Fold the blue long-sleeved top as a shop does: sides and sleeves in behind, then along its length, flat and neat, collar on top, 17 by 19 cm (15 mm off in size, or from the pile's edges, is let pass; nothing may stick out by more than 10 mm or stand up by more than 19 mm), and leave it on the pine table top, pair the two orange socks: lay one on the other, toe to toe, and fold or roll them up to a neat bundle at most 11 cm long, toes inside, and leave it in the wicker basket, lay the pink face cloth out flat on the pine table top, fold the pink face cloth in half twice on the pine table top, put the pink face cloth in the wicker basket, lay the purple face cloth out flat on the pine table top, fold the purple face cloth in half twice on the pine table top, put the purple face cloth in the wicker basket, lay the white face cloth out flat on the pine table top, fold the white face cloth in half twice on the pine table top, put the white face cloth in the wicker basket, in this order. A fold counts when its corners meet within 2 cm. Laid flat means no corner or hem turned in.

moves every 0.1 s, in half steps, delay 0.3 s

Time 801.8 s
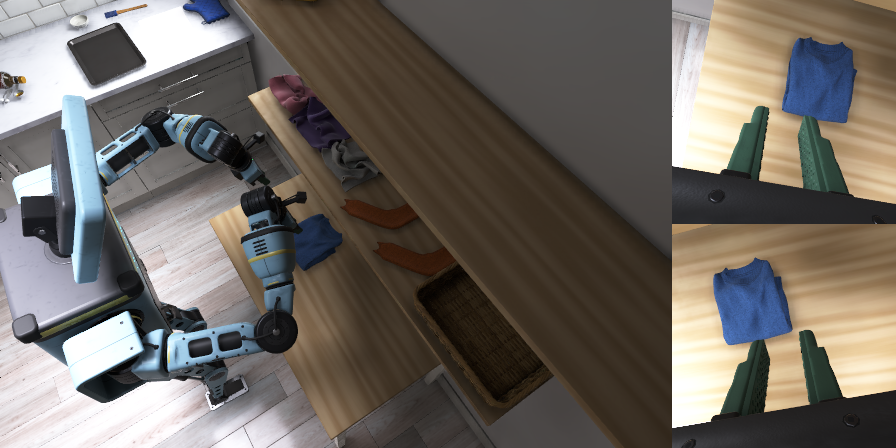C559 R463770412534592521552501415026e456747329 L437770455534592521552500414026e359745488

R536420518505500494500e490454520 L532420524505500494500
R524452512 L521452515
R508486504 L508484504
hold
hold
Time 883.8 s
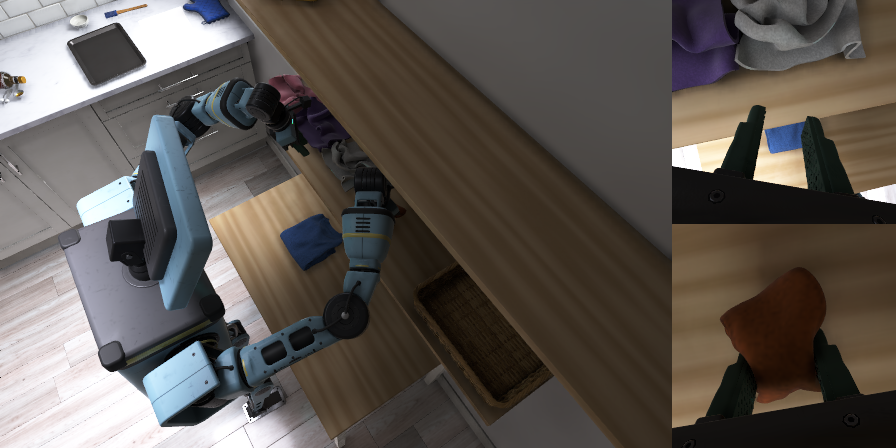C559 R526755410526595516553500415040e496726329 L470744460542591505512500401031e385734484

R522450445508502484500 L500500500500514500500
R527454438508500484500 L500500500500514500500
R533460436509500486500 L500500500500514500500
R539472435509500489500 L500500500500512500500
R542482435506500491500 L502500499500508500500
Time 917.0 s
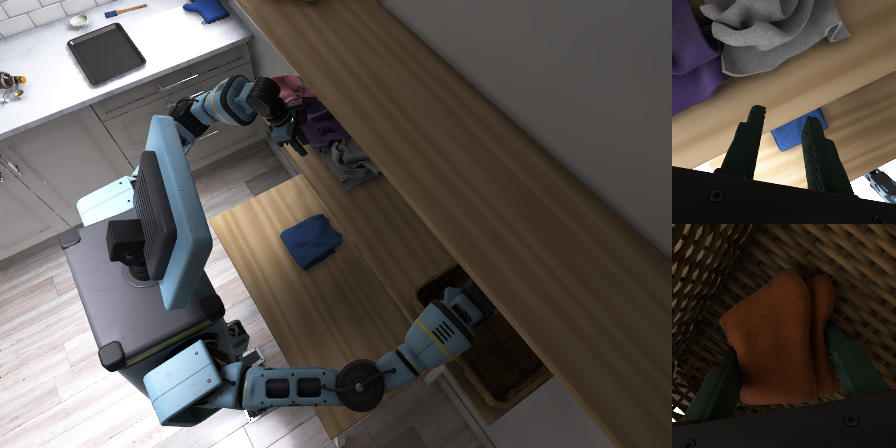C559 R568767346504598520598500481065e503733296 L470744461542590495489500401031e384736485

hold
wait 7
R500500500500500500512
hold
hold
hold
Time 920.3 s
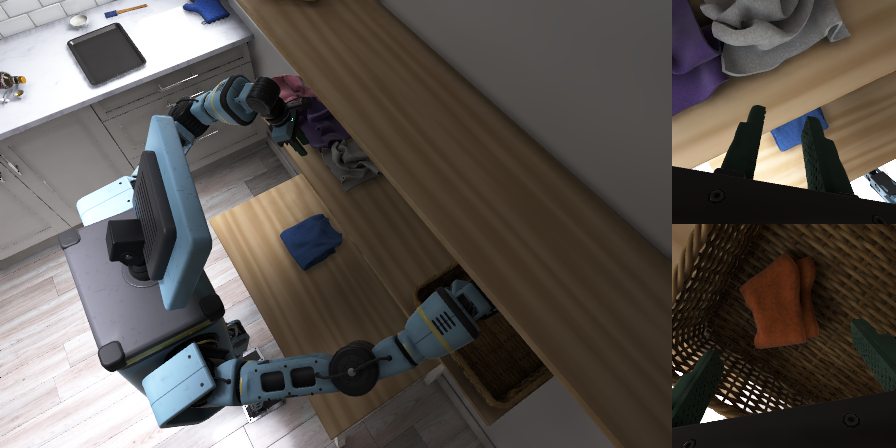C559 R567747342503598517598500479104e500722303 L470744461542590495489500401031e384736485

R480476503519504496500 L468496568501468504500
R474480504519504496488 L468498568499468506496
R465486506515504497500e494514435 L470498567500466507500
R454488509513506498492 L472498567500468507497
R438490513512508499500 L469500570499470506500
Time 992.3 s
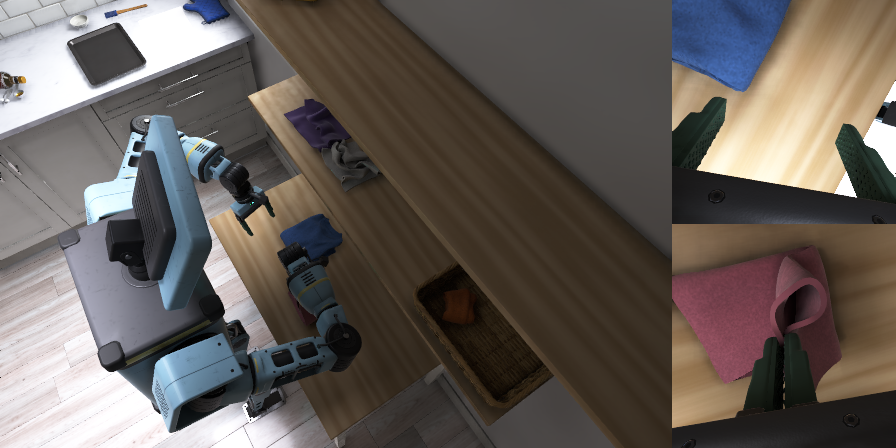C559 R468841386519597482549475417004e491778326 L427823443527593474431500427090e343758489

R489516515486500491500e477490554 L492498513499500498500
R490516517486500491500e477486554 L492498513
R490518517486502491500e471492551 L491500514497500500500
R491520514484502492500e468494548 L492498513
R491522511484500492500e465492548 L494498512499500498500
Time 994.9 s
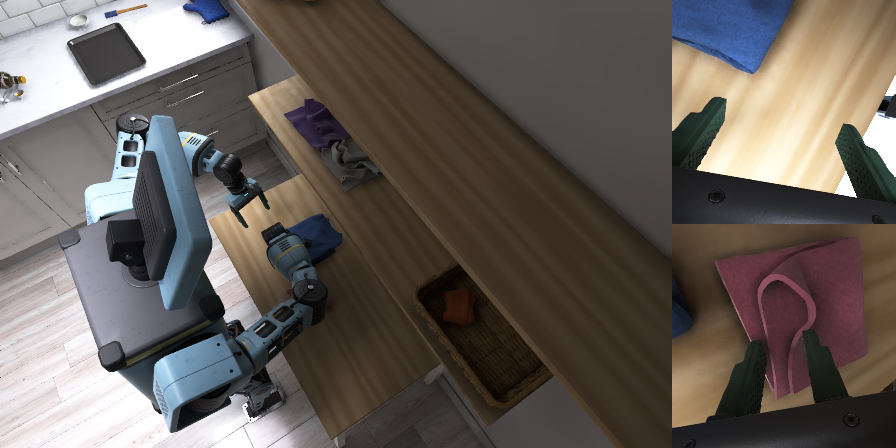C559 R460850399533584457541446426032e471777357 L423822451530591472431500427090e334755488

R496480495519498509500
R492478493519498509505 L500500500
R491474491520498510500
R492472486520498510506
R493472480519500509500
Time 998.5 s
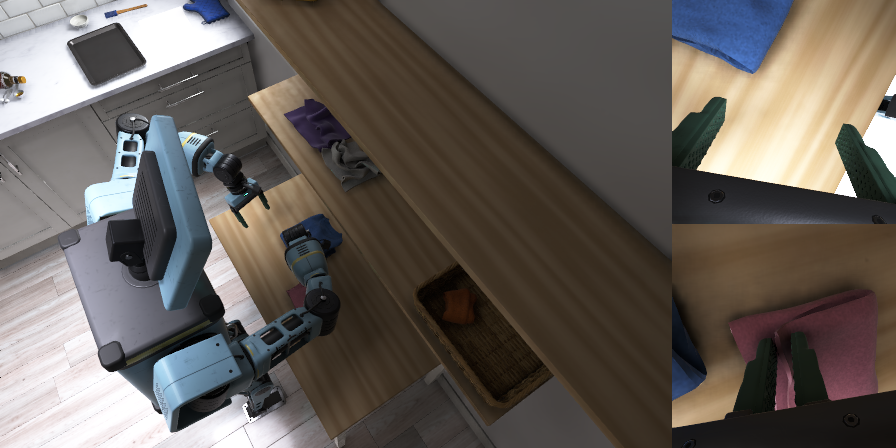C559 R472852402523592469548462421013e480776349 L423822451530591472431500427090e334754488

R502502496504500502500
R502504496504500502500
hold
hold
hold
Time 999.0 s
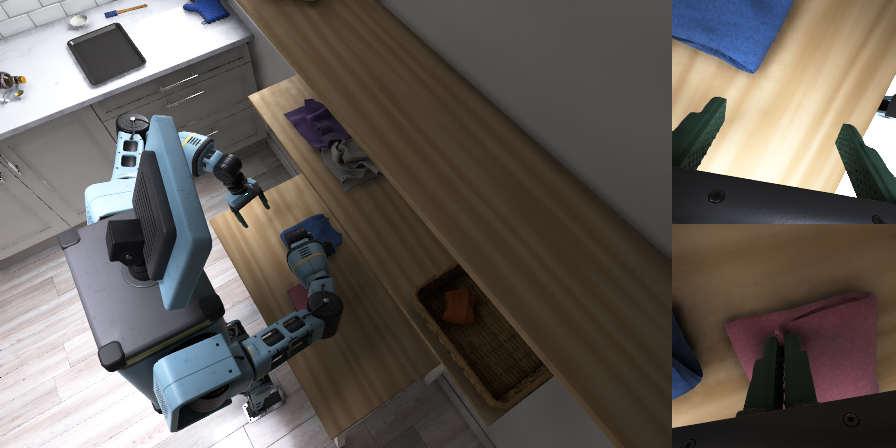C559 R473852401521594472548465420004e481776347 L423822451530591472431500427090e334754488

R496496505
R494492509
R494492512
R495496514
R497498512497500500500
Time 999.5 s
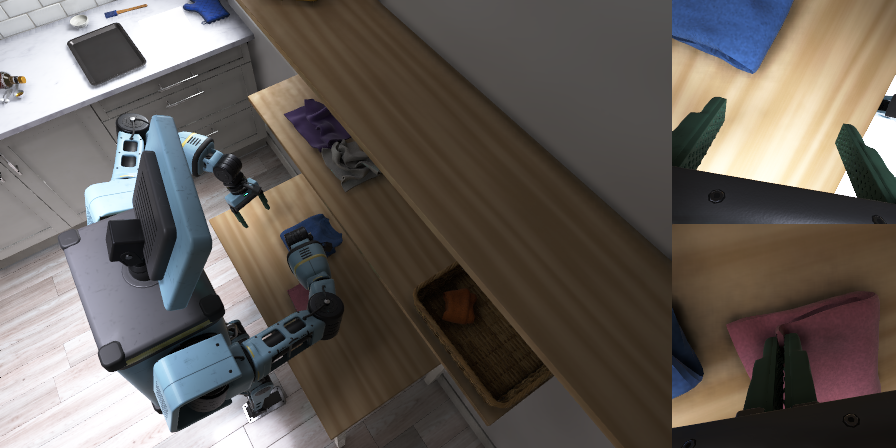C559 R472852402521594473549466420004e482776347 L423822451530591472431500427090e334755488

R495498511495500496500
R494500512494500495500
R495502511494500495500
R494504512493500498500
R495504511493500498500
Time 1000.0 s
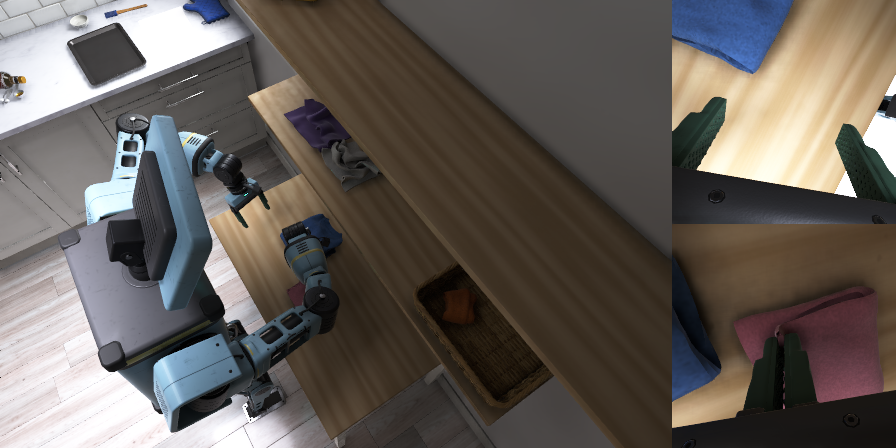C559 R471851405522593471548464420004e479775350 L423822451530591472431500427090e334754488

R496502505
R498500501499500498500
R500500500
hold
R500502500
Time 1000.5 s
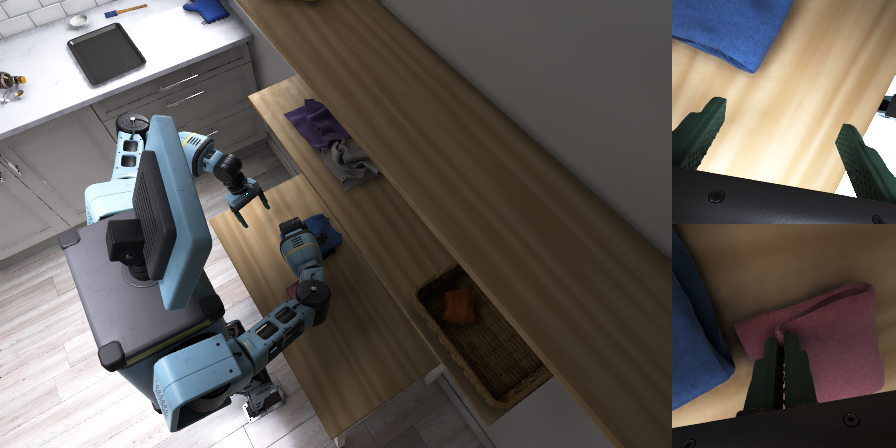C559 R470852407524591466547458422004e473776356 L423822451530591472431500427090e334754488

R502506496
R505510494
R509510489503500500500
R513504481505500504500
R516500474506500505500
R519502471506500505500
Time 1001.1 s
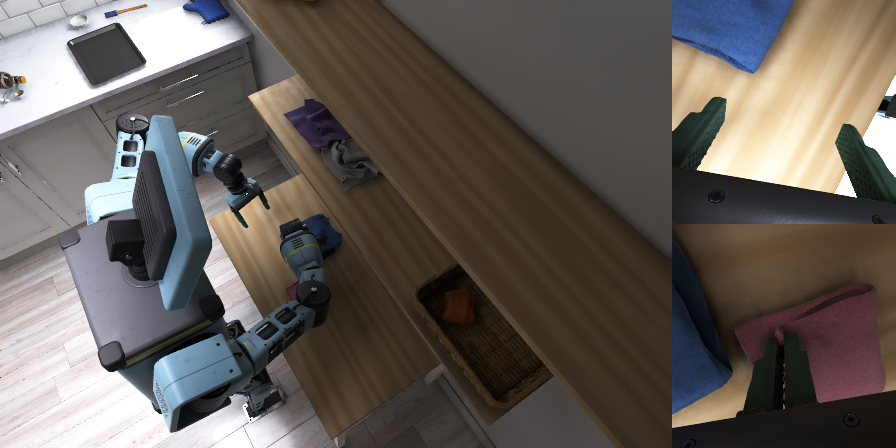C559 R470853406525591466547458422004e473777355 L423822451530591472431500427090e334754488

R516502474505500504500
R513500478505500504500e526492471
R509494486505500504500
R507488490504500502500
R504476492504500502500
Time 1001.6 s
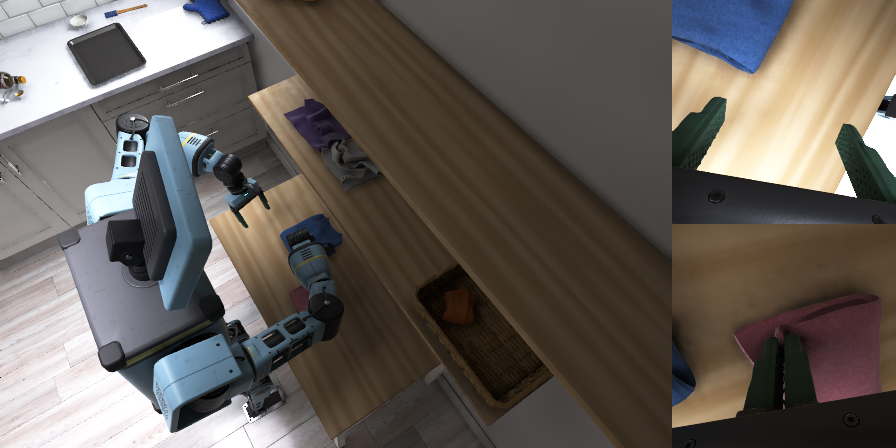C559 R474853400521594472549465420004e481777346 L423822451530591472431500427090e334754488

R504468495504500502500
R502462496504500502500
R500460497504500502500
R502474499
hold
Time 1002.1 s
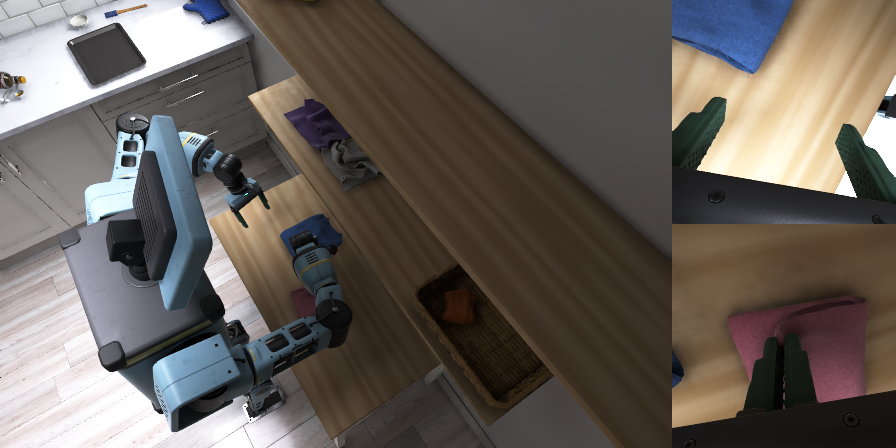C559 R476848397519595476549469419004e487773341 L423822451530591472431500427090e334755488

hold
hold
R498494507
R494490512
R493492515497500500500
R493498515496500498500
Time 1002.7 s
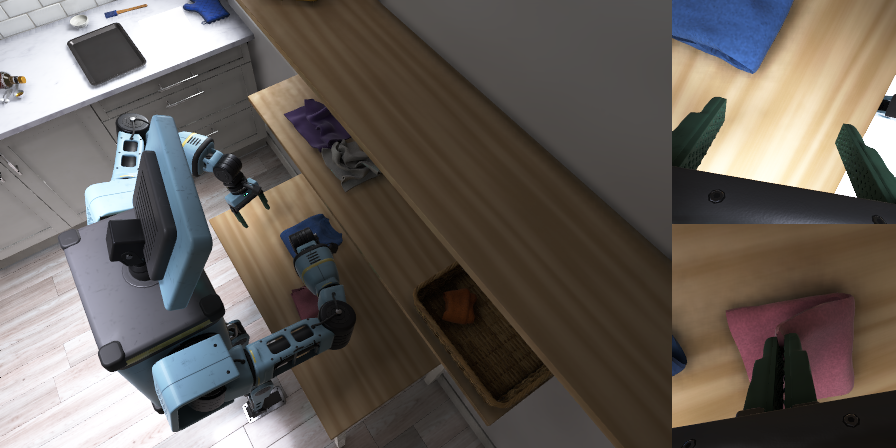C559 R476843397518596477550471418004e489771339 L423822451530591472431500427090e334755488

R494502512495500496500
R494504509492500496500
R494510512491500494500
R494512512492500493500
R496508505495500496500
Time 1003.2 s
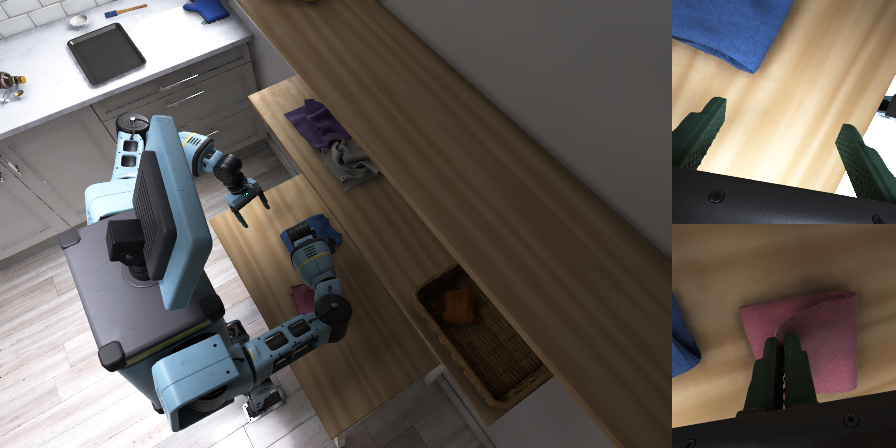C559 R474842400520595474549468419004e486771344 L423822451530591472431500427090e334755488

hold
hold
R500500500
R500502500
R500508500
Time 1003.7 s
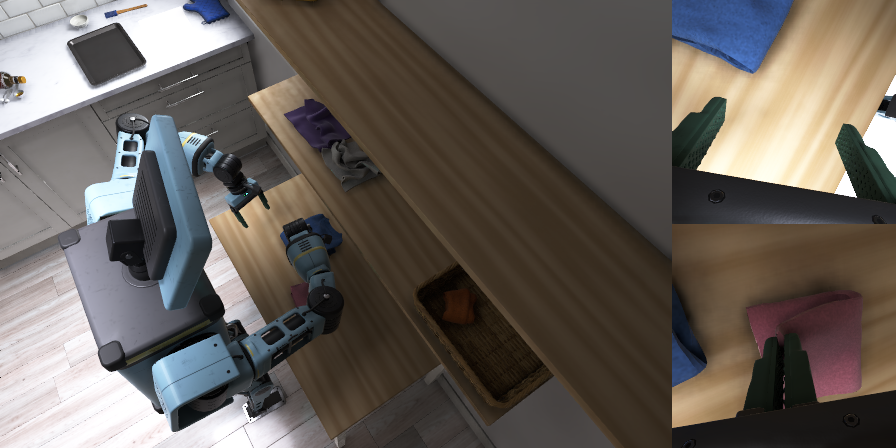C559 R473844402523592469548461421004e482772349 L423822451530591472431500427090e334755488

R501514502
R501516502
R500518500
R500518500
R500518500
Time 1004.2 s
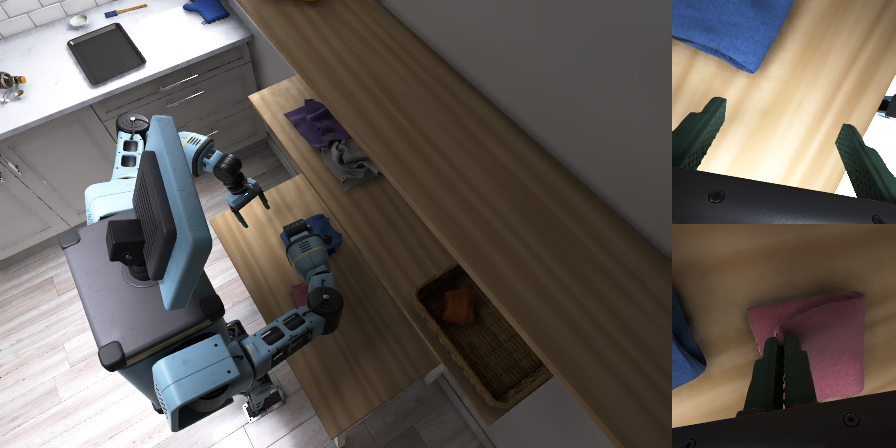C559 R473845402523592469548461421004e481773349 L423822451530591472431500427090e334755488

R500518500e495502504
R503516500
hold
hold
R500500500
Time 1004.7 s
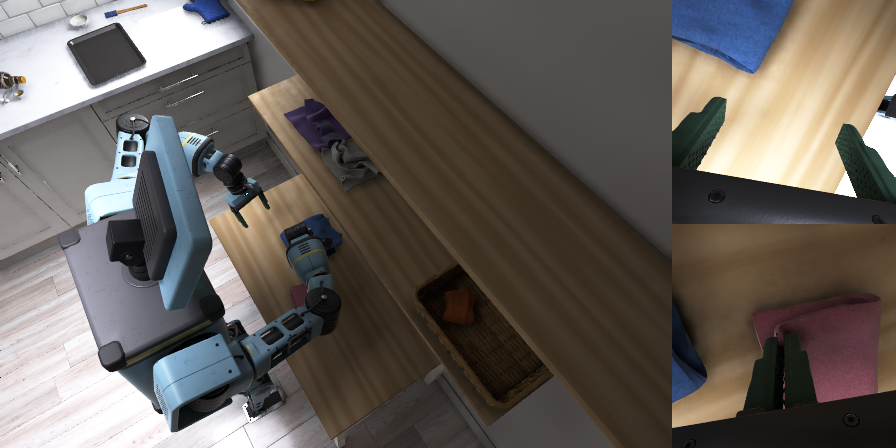C559 R473850402523592469548461421004e480775350 L423822451530591472431500427090e334754488

hold
R500500500500500500510
R498502501500500500505
R497502502500500500508
R498502504
R498500507500500500511
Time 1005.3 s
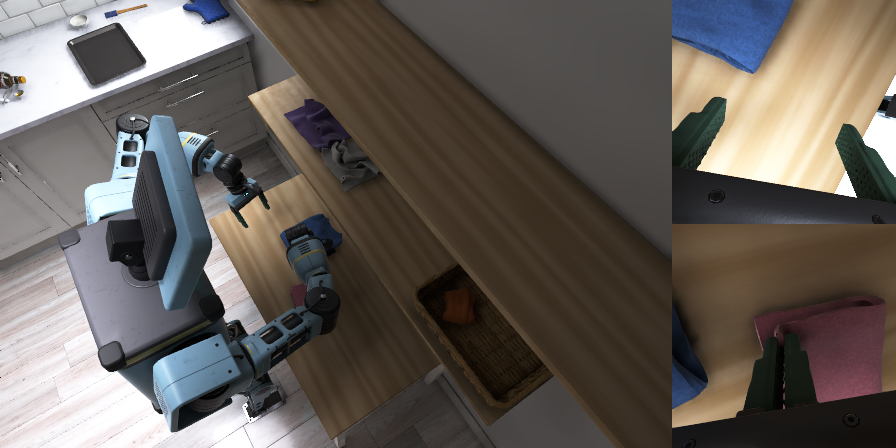C559 R474851403523592469548461421007e480775350 L423822451530591472431500427090e334754488

R496494508
R494488509500500500508
R494484509
R493480508500500500506
R491478501504500502500
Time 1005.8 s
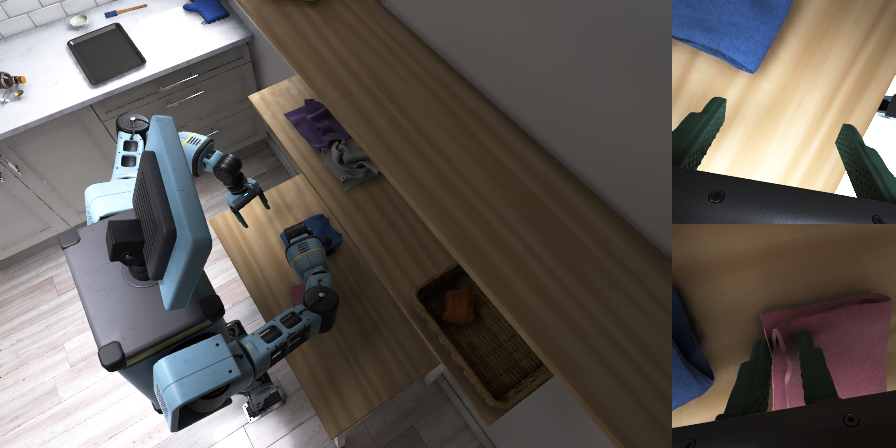C559 R473851404523592469548461421022e478775351 L423822451530591472431500427090e334754488

R488480494511500505507
R481478481514500505500
R473474473515500507506
R464474464515500507500
R458472459512500506507e531492455
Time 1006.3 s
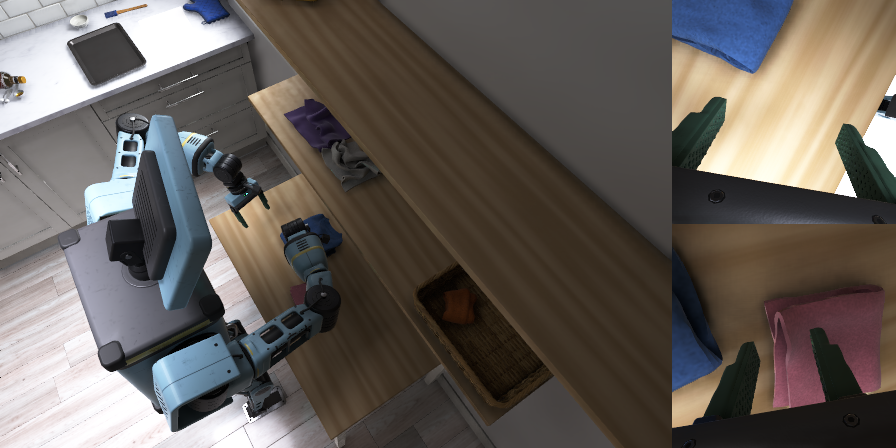C559 R470846405522594472548465420043e481773349 L423822451530591472431500427090e334754488

R453470450512500506500e530490456
R454470447512500506500
R470482465
R492496489501500502500
R500502500
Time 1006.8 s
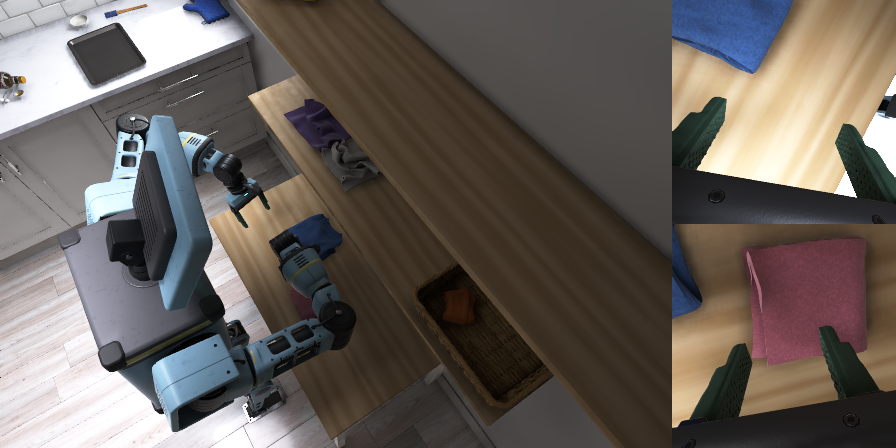C559 R460838394516598486550479416056e490771337 L423822451530591472431500427090e334755488

hold
hold
hold
R489510518505500504487
R477520539510498507474
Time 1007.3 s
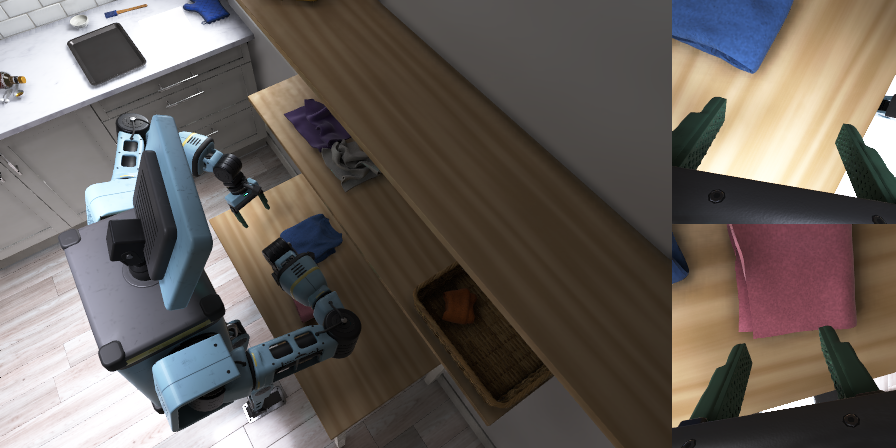C559 R457836390515598489551483416056e492771333 L423822451530591472431500427090e334755488

R475526543511498509500
R481526539511500509481
R485528531513500511500
R488530524514498509492
R493536518513500508500
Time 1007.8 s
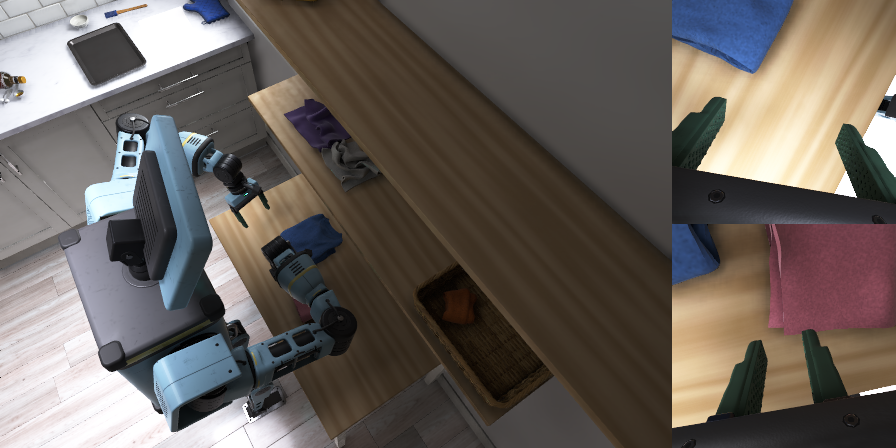C559 R452841397509599496552491415024e489774336 L423822451530591472431500427090e334755488

R495538511511500509491
R496538508511500509500e499518481
R499534506510500507500
R501528502506500505500
R502524496
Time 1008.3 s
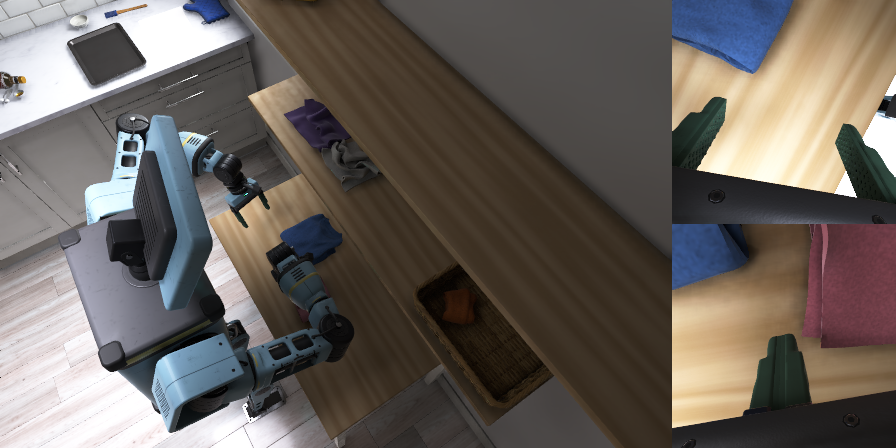C559 R450850403500600507553506415000e487781334 L423822451530591472431500427090e334755488

R504514495
R504504492
R503500490
R503500490
R503500490
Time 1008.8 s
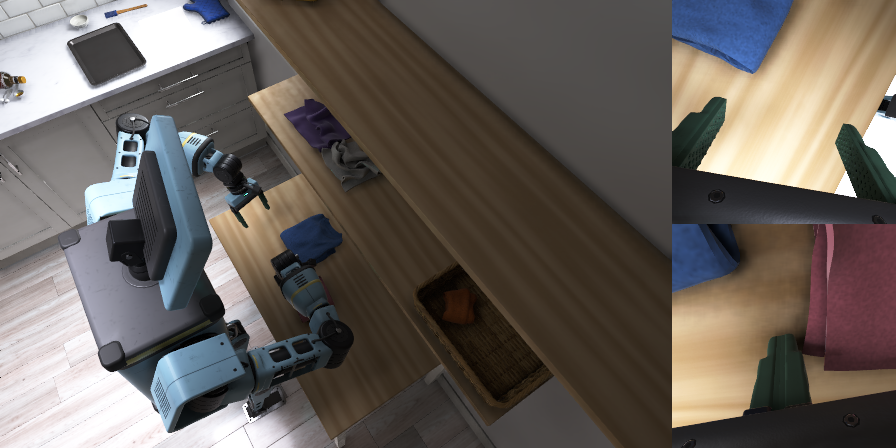C559 R450856402497599511552511415000e486784330 L423822451530591472431500427090e334755488

R501500492
R502500489
R502500489
hold
R500500497
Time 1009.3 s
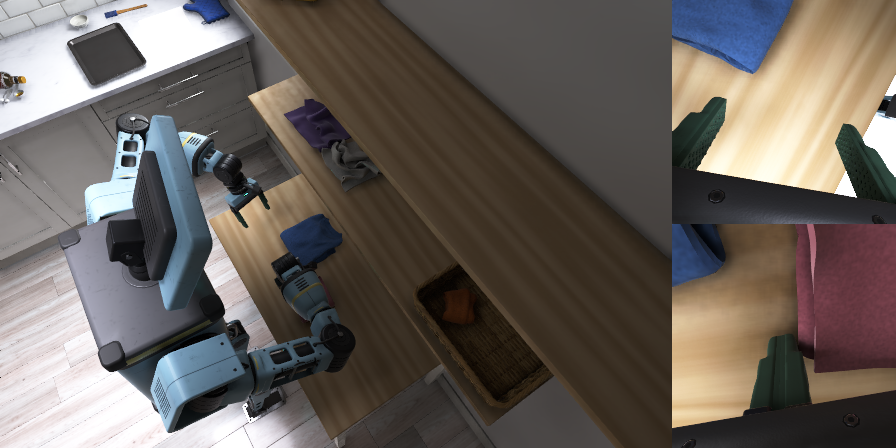C559 R451856400497599511552511415000e487784328 L423822451530591472431500427090e334755488

hold
hold
R502498499
R502494496
R504490495
R505486496
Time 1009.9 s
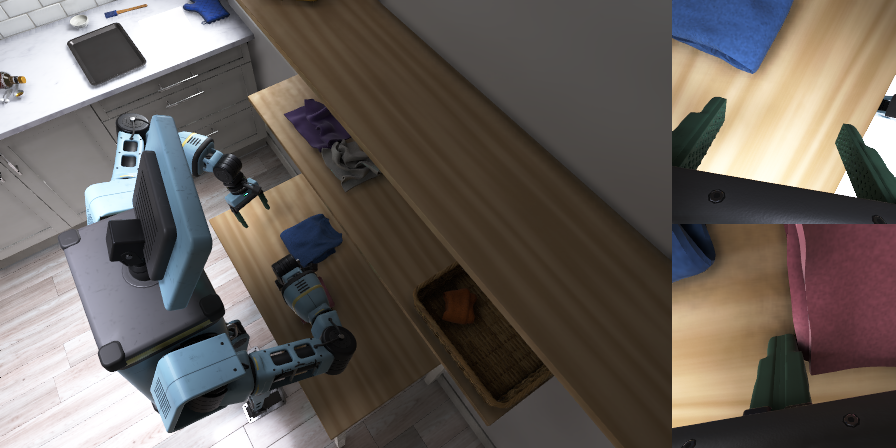C559 R451856398497599511552511415000e488784326 L423822451530591472431500427090e334755488

R507470500
R511454505
R520458507496500498500
R534472510491500494500e509468519
R557484513487500492500
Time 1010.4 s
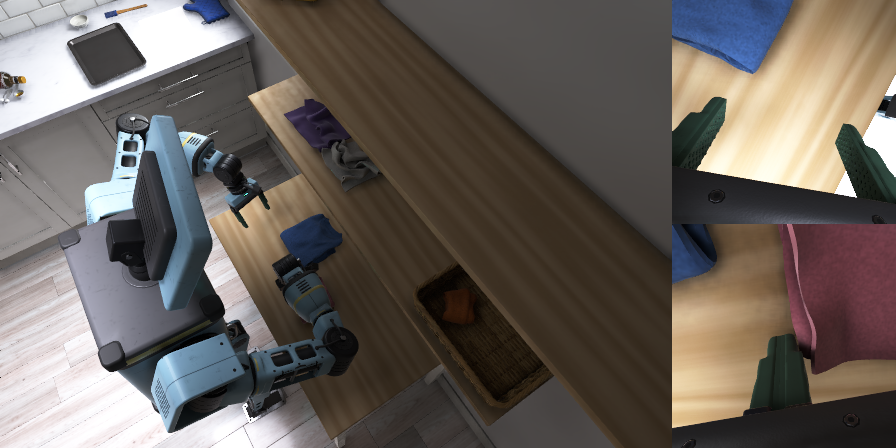C559 R452852398497599511552511415000e490782325 L423822451530591472431500427090e334755488

R575492517483500490500
R575496515480500490500
R560498511482500489500
R536508506
R513520501498500497500
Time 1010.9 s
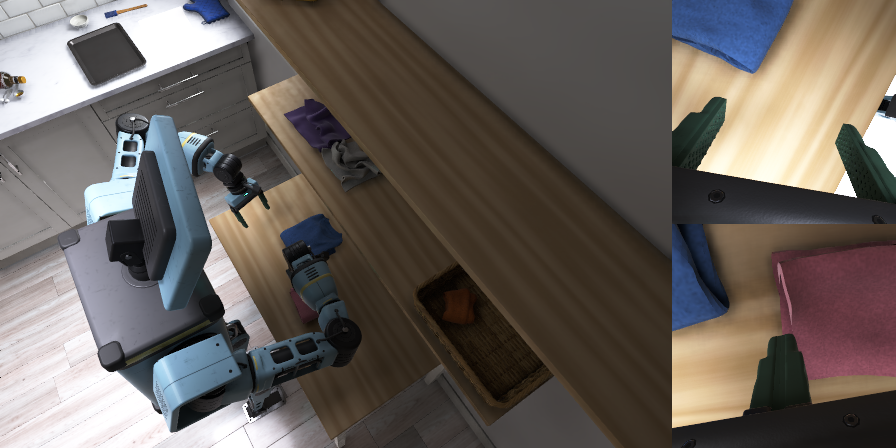C559 R465845401503600501552500415000e491775330 L423822451530591472431500427090e334754488

R504532499
R503538500
R503534500
R501526502
R500514500
